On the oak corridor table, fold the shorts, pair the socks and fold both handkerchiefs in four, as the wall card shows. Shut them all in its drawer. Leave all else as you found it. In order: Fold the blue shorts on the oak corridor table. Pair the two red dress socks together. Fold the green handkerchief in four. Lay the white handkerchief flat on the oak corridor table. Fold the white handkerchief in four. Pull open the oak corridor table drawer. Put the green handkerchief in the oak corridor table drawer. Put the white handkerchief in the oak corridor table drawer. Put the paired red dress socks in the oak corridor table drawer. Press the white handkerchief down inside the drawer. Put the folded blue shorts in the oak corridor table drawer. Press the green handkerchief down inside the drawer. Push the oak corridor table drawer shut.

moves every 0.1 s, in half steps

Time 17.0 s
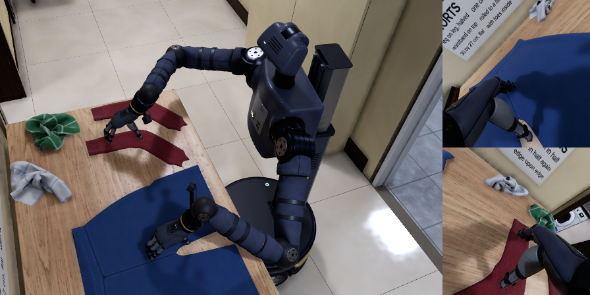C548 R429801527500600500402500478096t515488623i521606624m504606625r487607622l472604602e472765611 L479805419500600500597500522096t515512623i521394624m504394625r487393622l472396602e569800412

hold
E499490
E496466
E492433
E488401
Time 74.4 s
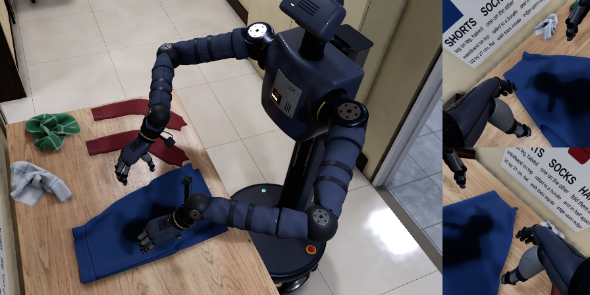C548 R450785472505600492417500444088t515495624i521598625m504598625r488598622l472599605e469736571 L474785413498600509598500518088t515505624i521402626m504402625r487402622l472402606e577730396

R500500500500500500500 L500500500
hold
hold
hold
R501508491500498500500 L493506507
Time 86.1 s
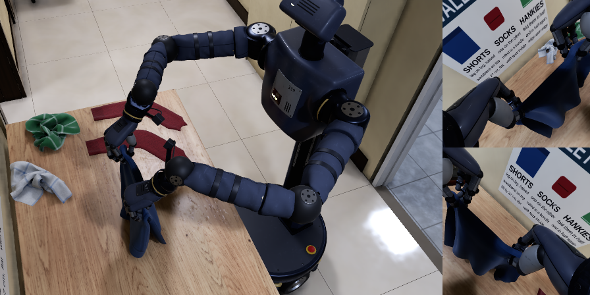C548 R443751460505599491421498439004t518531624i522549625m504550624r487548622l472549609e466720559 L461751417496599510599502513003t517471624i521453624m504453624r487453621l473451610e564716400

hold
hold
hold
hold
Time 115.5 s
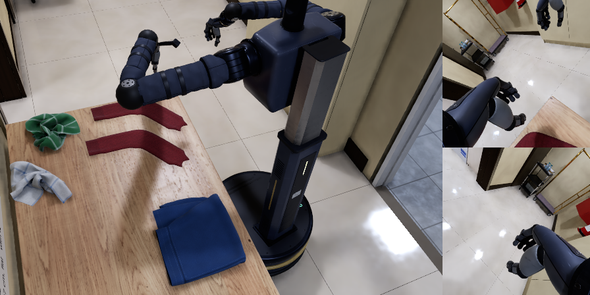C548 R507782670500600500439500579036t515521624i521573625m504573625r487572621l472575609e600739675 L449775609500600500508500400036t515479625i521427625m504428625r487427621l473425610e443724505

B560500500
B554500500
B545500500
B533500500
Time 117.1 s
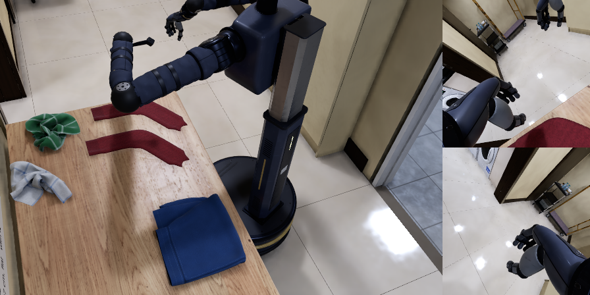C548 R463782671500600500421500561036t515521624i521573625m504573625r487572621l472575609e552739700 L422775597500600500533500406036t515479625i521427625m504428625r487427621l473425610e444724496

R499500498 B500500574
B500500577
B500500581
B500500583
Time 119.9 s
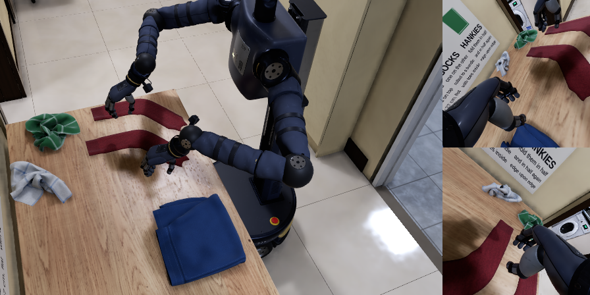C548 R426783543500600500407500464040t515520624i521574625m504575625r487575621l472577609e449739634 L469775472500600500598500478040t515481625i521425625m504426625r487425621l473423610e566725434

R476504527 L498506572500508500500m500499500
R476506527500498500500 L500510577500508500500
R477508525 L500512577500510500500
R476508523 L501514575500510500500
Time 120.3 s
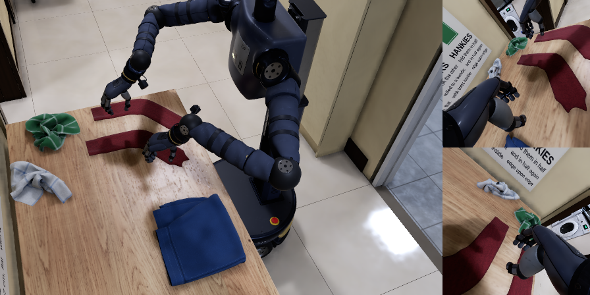C548 R421784549500600500407500463042t515519624i521575625m504576625r487575621l472578609e450739639 L469777488500600500596500471042t515482625i521425625m504425625r487424621l473423610e558731435

R476508523 L501514574500508500500
R476508523 L503516574500508500500
R478510524 L501516574500510500500
R478512524499498502500 L501516574500510500500
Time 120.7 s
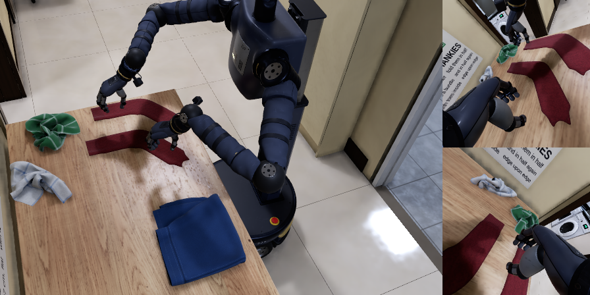C548 R416786554500600500407501463042t515519624i521575625m504576625r487575621l472578609e451739643 L469781504500600500594500465042t515482625i521425625m504425625r487424621l473423610e548738438

R479512522 L503518574500508500500e449530521
R479514522 L503520574500508500500
R479514522 L503518574500510500500
R478514524e502492516 L503520574502510501500
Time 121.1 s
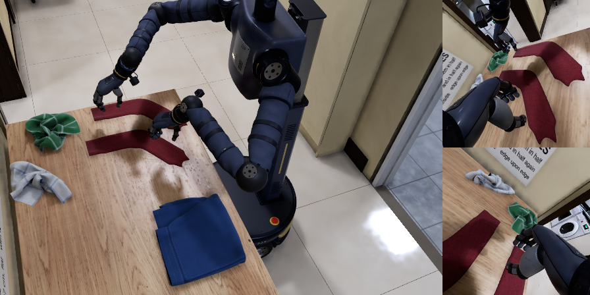C548 R411789558500600500408500462042t515519624i521575625m504576625r487575621l472578609e452740647 L470784520500600500591500459042t515482625i521425625m504425625r487424621l473423610e537745444

R477512521e502492516 L505520575502510501500
R477512521 L507522580500508500500
R478516524 L508522585500508500500
R476518523 L508524589500510500500
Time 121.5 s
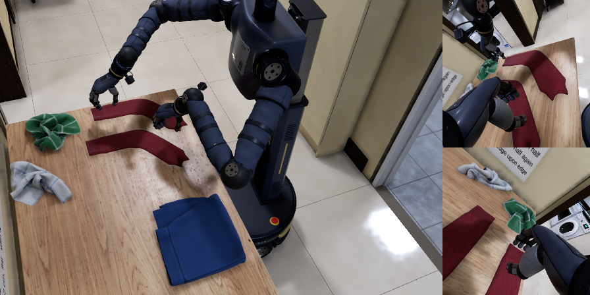C548 R406792563500600500408500462042t515519624i521575625m504576625r487575621l472578609e453739650 L471789537500600500588500453042t515482625i521425625m504425625r487424621l473423610e527754453

R476520523 L510526590500510500500
R477522521 L510528583500508500500
R480524518 L508532572500508500500
R487528512 L508536557500510500500
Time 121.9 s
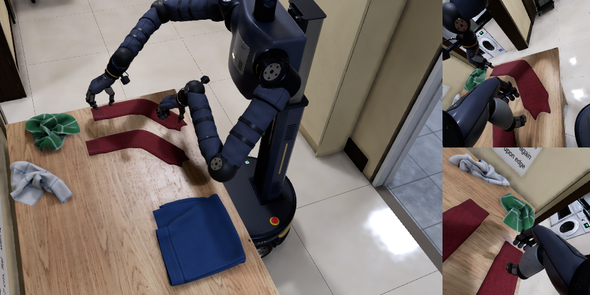C548 R402797567500600500408500462042t515519624i521575625m504576625r487575621l472578609e454740652 L473795555500600500585500447042t515482625i521425625m504425625r487424621l473423610e518763466

R490532509 L506540541500508500500
R494536504 L503544520500506500500e504514512
R497540503 L501544509502504501500e510510502
R500538500 L502540501
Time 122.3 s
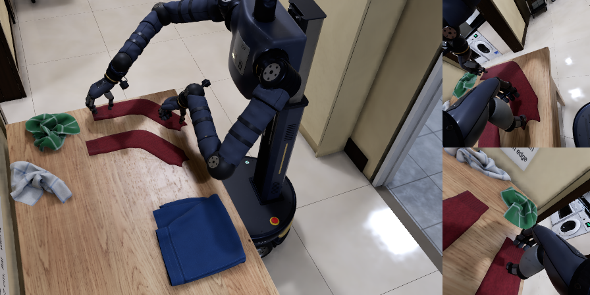C548 R400804569500600500408500462042t515519624i521575625m504576625r487575621l472578609e455743652 L474804561500600500582500443042t515482625i521425625m504425625r487424621l473423610e518767470

R500532500 L501530498
R503518499 L500516500
R502506501 L500506500
hold
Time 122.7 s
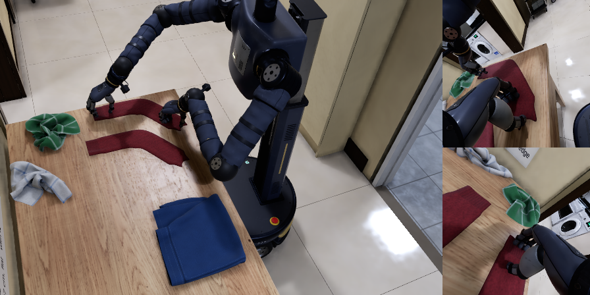C548 R400808569499600500408499462041t514519624i521575625m504576625r487575621l472578609e456745651 L474808561499600501582501443041t515482625i521425625m504425625r487424621l473423610e520768470

R500506500t501499500
Rt501504500i500497500m500496500r500496500l500496500 Lt500495500i500504500m500503500r500504500l500502500
R502506501t501505500m500495500 L498506499t500494500m500504500l500503500
R504506501i500496500r500496500l500496500 L497506501i500505500m500504500r500504500l500503500
R506506502t501504500i500497500m500496500r500496500l500495500 L497506501t500495500i500505500m500504500r500504500l500503500
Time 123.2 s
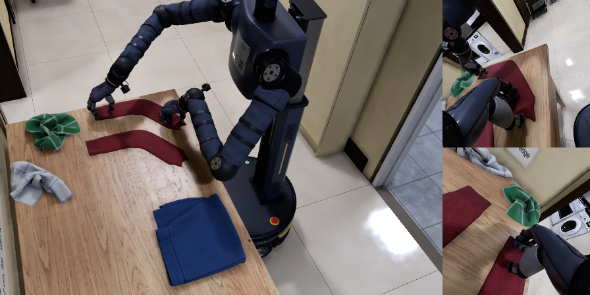C548 R400808569500600500408500462035t515522624i521572625m504571625r487572621l472574609e456745651 L474808561499600501582501443034t515477625i521428625m504429625r487428621l473425610e520768470

R506506502t500504500i500497500m500496500r500496500l500495500 L496506500t500495500i500505500m500504500r500504500l500504500
R506506502i500496500m500496500r500496500l500495500 L496506500t500495500i500505500m500504500r500504500
R506506502t501504500m500496500r500496500l500495500 L496506500t500495500i500505500m500504500r500504500l500504500
R506506502t501504500i500496500m500496500r500496500l500494500 L496506500t500495500i500505500m500504501r500504500l500505500
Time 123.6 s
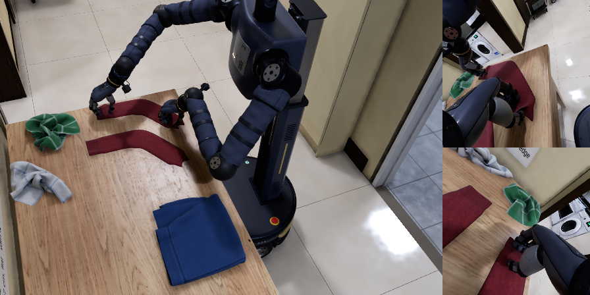C548 R402808569500600500408499462027t514526624i521568625m504567625r487567621l472568609e456745652 L473808562499600501582501443024t515472625i521433625m504433625r488433621l472429610e519768471

R505506504i500497500m500496500r500496500l500494500 L496506500t500495500i500505500m500504501r500504500l500505500
R505506504t501504500i500496500m500496500r500496500l501494500 L497506501t500495500i500505500m500505500r500504500l500506500
R506506502i500496500m500496500r500496500l501494500 L497506501t500495500i500505500m500505500r500504500l500506500
R506506502t501503500m500496500r500496500l500494500 L496506500t500495500i500506500m500505500r500504500l500506500
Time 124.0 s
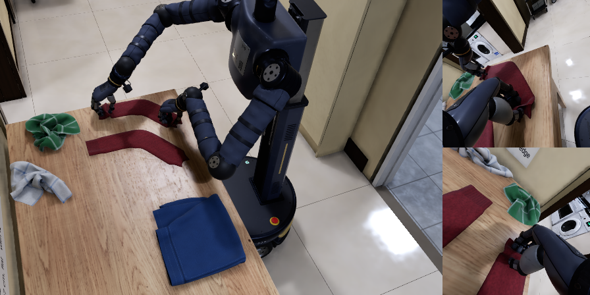C548 R402808570500600500408499462018t514530624i521563625m504562625r487562621l473560609e457745653 L472808562499600501582501443013t515466625i521438626m504439625r488438621l472437610e518768472

R506506502t501503500i500496500m500496500r500496500l500494500 L496506500t500495500i500506500m500505500r500504500l500506500
R506506502t501503500i500496500m500496500r500496500l500494500 L496506500t500495500i500506500m500505500r500504500l500506500
R506506502t501503500m500496500r500496500l500494500 L497506501t500494500i500506500m500505500r500504500l500506500
R506506502t500503500i500496500m500496500r500496500l500494500 L497506501t500494500i500507500m500505500r500504500l500506499
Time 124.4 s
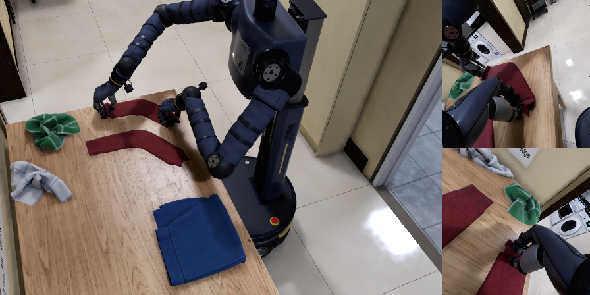C548 R403808570499600500408499462009t515534624i521559625m504557625r487557621l472553610e457745653 L471808563499600501582501443002t515461625i521444626m504445625r488443621l472444610e517768472

R506506502t500503500i500496500m500496500r500496500 L497506501t500492499i500507499m500505500r500504500l501506499
R505506504t500503500i500496500m500496500r500495500 Lt501493499i500508498m500506500r500504500l501505500
Rt501503500i500496500m500496500r500495500 Lt501496498m500506499r500504500
Rt501503500i500496500m500496500r500495500 Lt501488496i499508497m500503498r500507500
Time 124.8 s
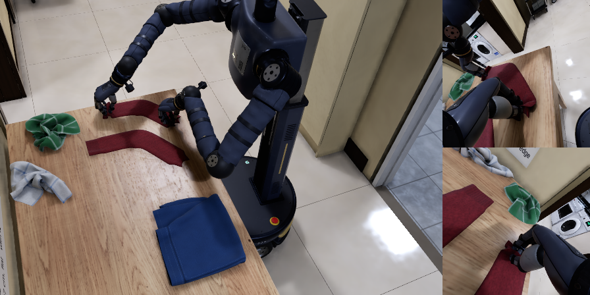C548 R404808570499600500408499462002t515537624i521555625m504552625r487551621l472549610e457745654 L470808563500600501582501443000t514463626i522448626m504449626r487448621l473450610e517768473

Rt500504500i500495500m500495500r500496500 Lt503474491i498513495m501505497
Ri500495499m500495500 Lt505462484i498519492m501508495
Rt500505500i500494499 Lt505460482i498521491m501509495
Rt501508498m500497499
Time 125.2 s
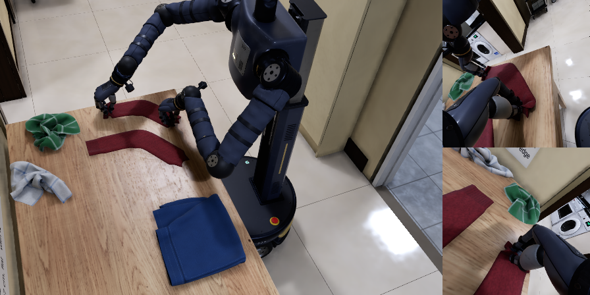C548 R404808570499600500408499462000t515536625i521552626m504549626r487547622l472549610e457745654 L470808563500600501582501443000t514461626i520448626m504449626r487453621l473451610e517768473

Rt502521492i499488495m501494496
Rt504533485i498482492m501490495
Rt504535483i498480491m501489494
hold
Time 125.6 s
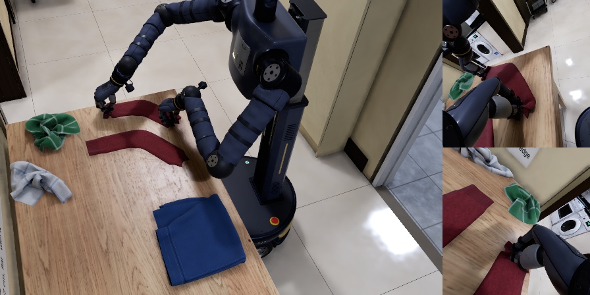C548 R404808570499600500408499462000t515539625i522551626m502548626r487547622l472549610e457745654 L470808563500600500582500443000t514460626i521449626m504448626r487453621l473451609e517768473

hold
hold
R499492502 L499490497
R498474499t505534483e493482502 L498474495
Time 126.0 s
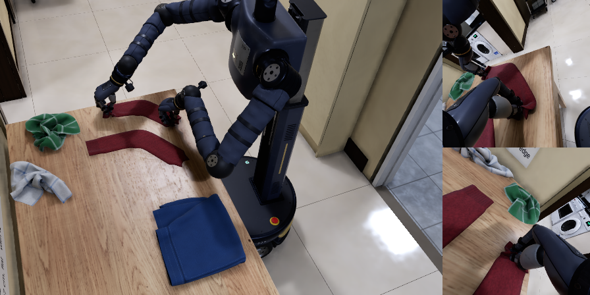C548 R404806570500600500408500462000t514539625i521550626m502548625r487547621l472549610e457745654 L470806563500600500582500443000t514460626i521449626m504448626r487453621l473451609e517768473

R498456495 L497456492
R500444489 L500446489
R500442483 L501444486
R499446480 L498446482
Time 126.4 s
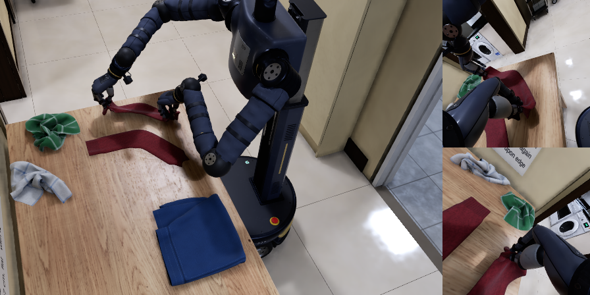C548 R404795568500600500407500462000t514539625i521550626m502548625r487547621l472549610e455740654 L470795560500600500582500443000t514460626i521449626m504448626r487453621l473451609e514764471

R500452478 L498450478
R499452474 L499452474
R503452465 L502454467e498466471
R503454458 L503454460
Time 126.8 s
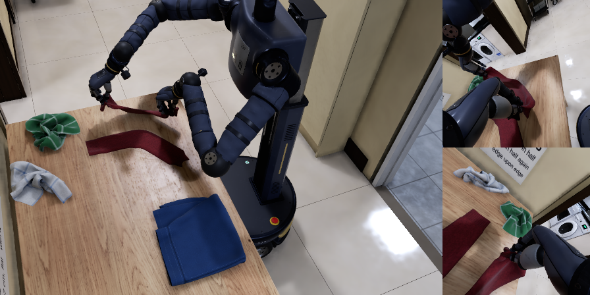C548 R404785562500600500408500462000t514539625i521550626m502548625r487547621l472549610e452737650 L470785554500600500582500443000t514460626i521449626m504448626r487453621l473451609e513758466

R504462452 L504462452
R504472450e483484457 L504472450
R505486448 L507486449
R507498449 L508498447
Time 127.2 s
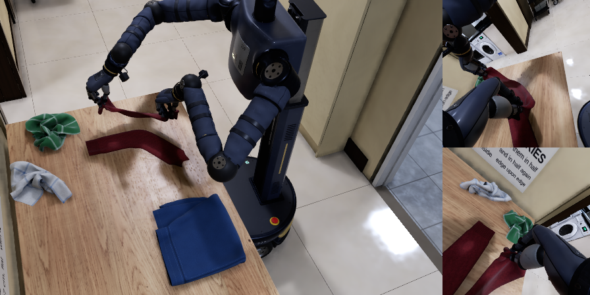C548 R405780551500600500407500462000t514539625i521551626m502548625r487547621l472549610e449734640 L471780543500600500582500443000t514460626i521449626m504448626r487453621l473451609e518752457

R508508445 L508508445
R509512443 L509514443
R510518446 L508518445
R508522452 L507520449
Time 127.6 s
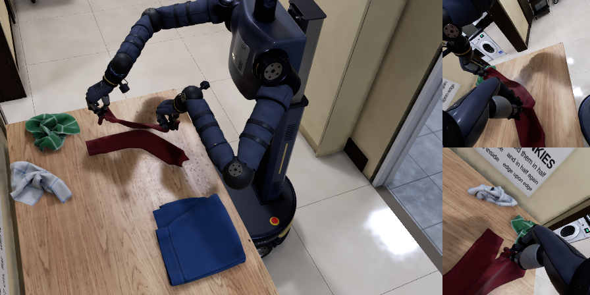C548 R407783539500600500407500462000t514539625i521551626m502548625r487547621l472549610e448737629 L473783532500600500582500443000t514460626i521449626m504448626r487453621l473451609e529749449

R506528457 L506528457
R504534461 L506536462
R504540467 L504540467
R504540474 L504540474
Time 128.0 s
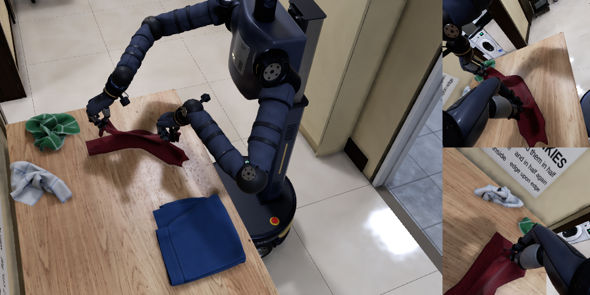C548 R408791531500600500408500462000t514539625i521551626m502548625r487547621l472549610e449740621 L474791524500600500582500443000t514460626i521449626m504448626r487453621l473451609e539748444

R503532482e504508480 L502532484
R502522490 L500524489
R500510496 L500512494
L501504498
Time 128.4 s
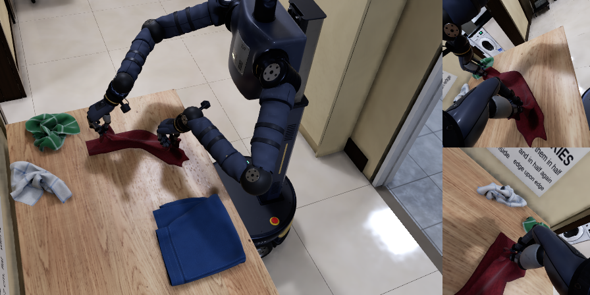C548 R408795529500600500407500462000t514539625i521551626m502548625r487547621l472549610e449742618 L474795521500600500582500443000t514460626i521449626m504448626r487453621l473451609e543749444

hold
hold
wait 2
R499500502
hold
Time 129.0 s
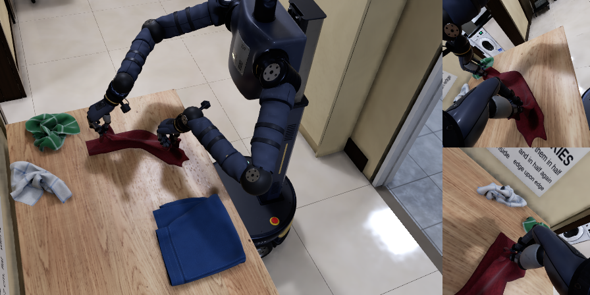C548 R408795529500600500407500462000t514539625i521551626m502548625r487547621l472549610e449742618 L474795522500600500582500443000t514460626i521449626m504448626r487453621l473451609e543749444

R500502500
R501508496 L501508498
R500516494 L500518496
R501524492 L501526492
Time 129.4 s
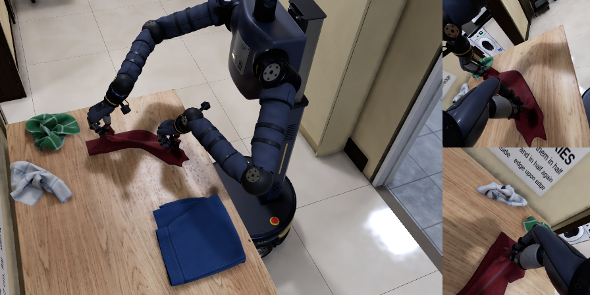C548 R408797529500600500407500462000t514539625i521551626m502548625r487547621l472549610e450743617 L474797521500600500582500443000t514460626i521449626m504448626r487453621l473451609e543749444

R500530489 L500530489
R501532487 L501532487
R500532489 L502532488
R502528490 L502528490
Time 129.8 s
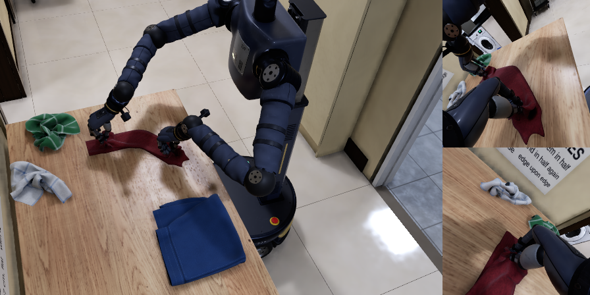C548 R408803526500600500408500462000t514539625i521551626m502548625r487547621l472549610e451746614 L474803519500600500582500443000t514460626i521449626m504448626r487453621l473451609e546750444

R501524492 L501524492
R500518494 L500518494e503496499
R501512496 L500512496
R501506496
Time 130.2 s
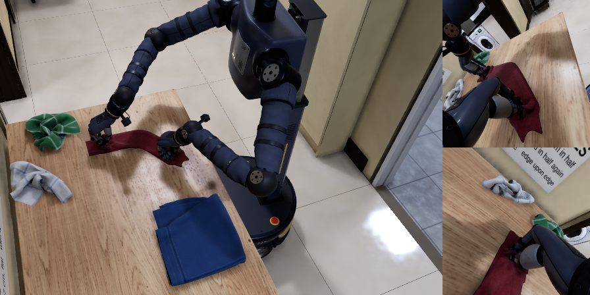C548 R408807525500600500408500462000t514539625i521551626m502548625r487547621l472549610e452747612 L474807517500600500582500443000t514460626i521449626m504448626r487453621l473451609e547750444

R501506498 L501504498
hold
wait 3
R498504499t505533484i498481491m503491495r500501500l500501500 L501502496t505464482i498519491r500499500
R496504499t503519491i499495498m502500498r499508501l498508501 L503502497t504478491i499508497m500500498r499491502l498492501
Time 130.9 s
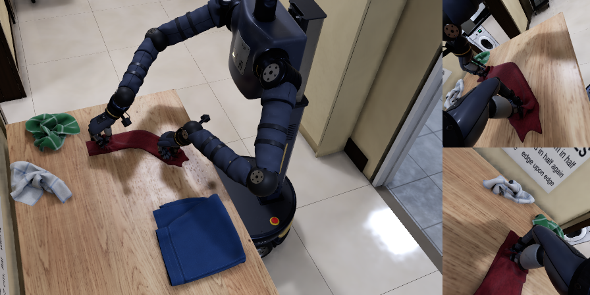C548 R408807525499600500408499462000t514539625i521551626m503548626r487547621l472549610e453747612 L474807517500600500582500443000t514460626i521449626m504448626r487453621l473451609e547750443

R494504498t501495498i500512500m500518501r499521501l498520501 L504504495t502504498i500487501m500489500r498477503l497483501
R494504498t501479500i500521500m500525500r500525501l500526500 L506504496t502521499i500478500m500477501r500476500l499476500
R494504498t500475501i500524499m501522500r501517500 L506502496t501526499i499479499m500480500r501484499l501480499
R494502500t500476501i500522499m502517499r501509499 L503502497i499480498m500482499r502493498l501489499
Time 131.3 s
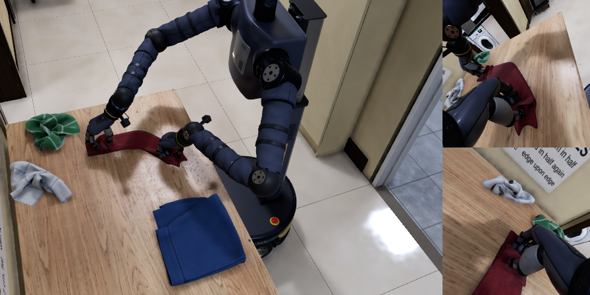C548 R407807524500600500408500462030t515524624i521568626m504570625r487571623l471574610e453747611 L475807516500600500582500443029t515475625i521431626m504429626r487429622l471428610e548750443

R493502502t500484499i500515498m501512499r500506499l501505499 L503502499t500508500i500485498m500488499r501494499l501493499
R494502500i500510498m500506500 L503502497i500489498m500491499
R494500498m500501500 L505500498i500494499
R494500498t500507500i500499501r500499500l500499500 L505500498i500498500m499499500l501499500
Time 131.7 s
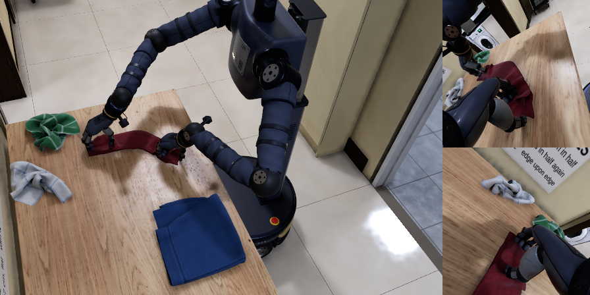C548 R406807524500600500407500462056t515511623i521583623m504580625r487577622l472579609e453747610 L476808516500600500582500443051t515483625i521416624m504417624r488423621l472421609e549749443

R494500498t501521499i500490501m500497500 L503500497i500502501m499501501
R496500499t502533494i500483500m500494499 L503500497i500506502m500503501
R496500499t502531492i500484498m500493499 L503500497i500507502m500504501
R494500498t501517495i500489498m500493499r500496500l500496500 L505500498i501507501m500504501
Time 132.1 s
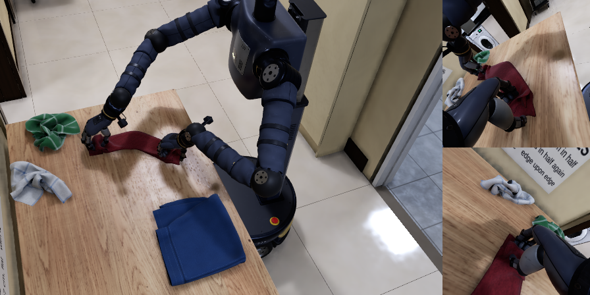C548 R405808524500600500407500462016t517540619i521568624m505574624r487575622l472577609e453747610 L477807515500600500582500443048t515483625i520420625m504420625r488423621l473421609e550749442

R494500498t499500501i500496500r500493500l500493500 L506500496i501506500m500504501
R495500496t499492504i500500501m499497500r500493500l500493500 L506502496i501505500m500504500
Rt499491504i500502501m499498501r500494500l500494500
Rt499493503i500502501r500496500
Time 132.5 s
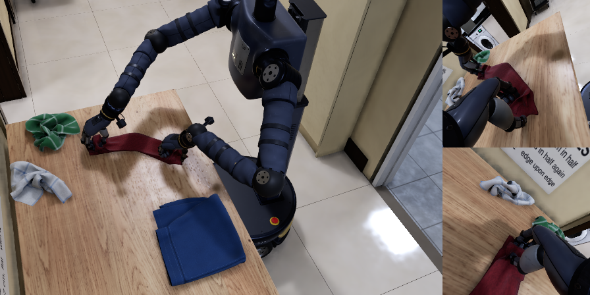C548 R404807523500600500408500462014t517538621i521565624m504569624r487568622l472570609e453747608 L478807515500600500582500443044t515483625i522425626m504423625r488423621l473421609e551748442

Rt499494502i500502501l500497500 Li500502499
Rt499495502r500498500 Li499501499
Rt499495502i500501501m500500501
Li499499500m501501500
Rr500499500l501499500 L500500500i500499500
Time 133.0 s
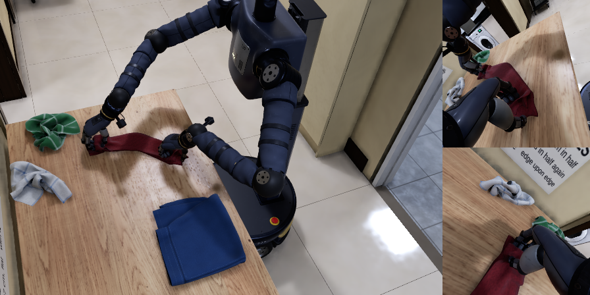C548 R404807523500600500408500462022t515531624i521568625m504569625r487564622l472567609e453747609 L478807515500600500582500443043t515483625i521426625m504424625r488423621l473421609e551748442

Rm500499500r500498500l501498500 Li500499500
R499496502 L500496500i500499500
R499484502 L500482500i500499500
R500470500 L497468501m500499500
R500458500e487474506 L498458499
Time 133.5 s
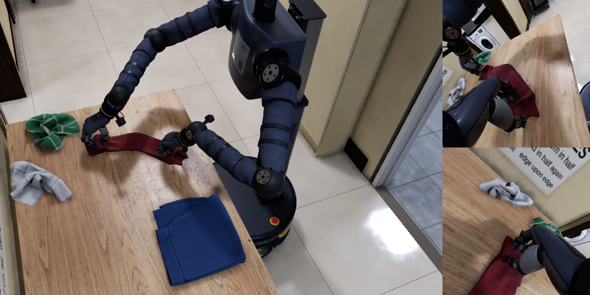C548 R404804523500600500407500462023t515530624i521568625m504568625r487563622l473565609e452746609 L478804515500600500582500443043t515483625i521425625m505425625r488423621l473421609e551747441

R501452503t500496500i500499500m500499500r500502500l500502500e486474508 L502456501
R499454508t500488500i500507500m500508500r501510500l500513500 L503460499
R499460514t500488500i500509500m500509500l500514500 L501468496
R494464526r500510500 L504474491
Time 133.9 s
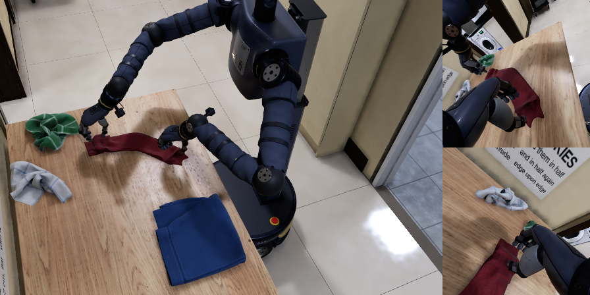C548 R404795525500600500407500462038t515521624i521573626m504574625r488570622l473575610e450741612 L478796514500600500582500443044t515483625i521424625m505424625r488423621l473421609e550743440

R493468534i500503500r500506500 L507476488
R491470546 L510478487
R492474553r500502500 L508480484
R492480553 L508486484
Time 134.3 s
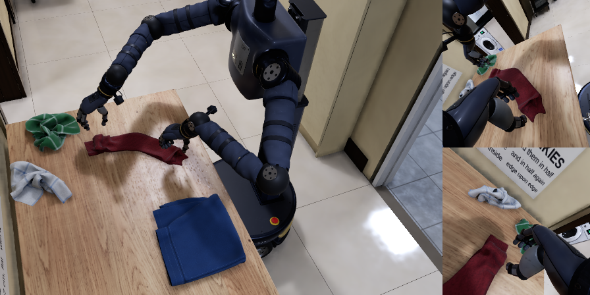C548 R402788534499600500407499462044t515518624i521576626m504576625r488576622l473579609e448739621 L480791511500600500582500443044t515483625i521424625m505424625r488423621l473421609e553739438

R492486548e497488546 L510492487
R494490536 L508498486
R496494526 L506500490
hold
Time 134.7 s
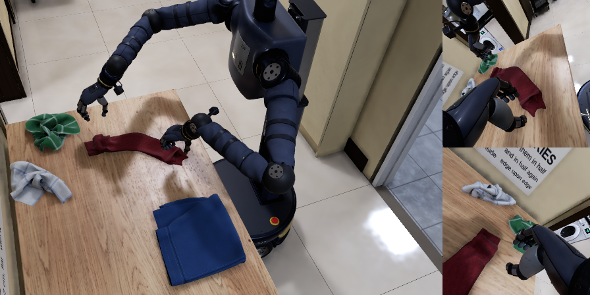C548 R401786542499600500408499462044t515517624i521576626m504576625r488577622l473579609e448737629 L481790508500600500582500443044t515483625i521424625m505424625r488423621l473421609e557737437

R499500504
hold
R500500500
L499502502t500502500i500497501m499498500r500498500l500498500
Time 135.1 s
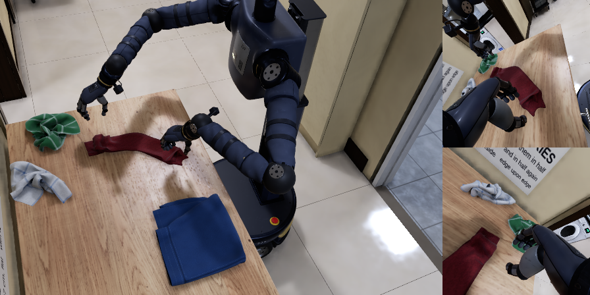C548 R401786542500600500408500462044t515517624i521576626m504576625r488577622l473579609e448737630 L481790508500600500582500443044t515483625i521424625m505424625r488423621l473421609e557737437

L498512510501494503500
L496524520501490503500i500498500
L497534525500486504500
L497542525502484505500
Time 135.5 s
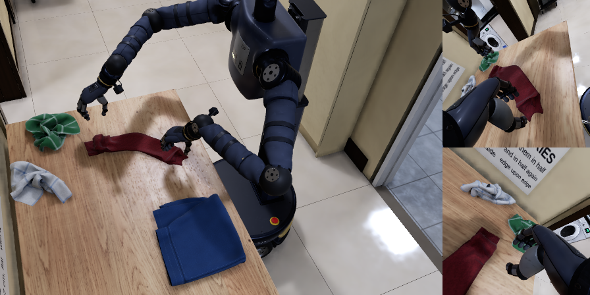C548 R401786542500600500407500462044t515517624i521576626m504576625r488577622l473579609e448737630 L480796512498600501587502450048t515485625i521422625m504422625r488421621l473419609e555742438

L498546521502486505500
L498546512502488505500
L498542506
L497536503
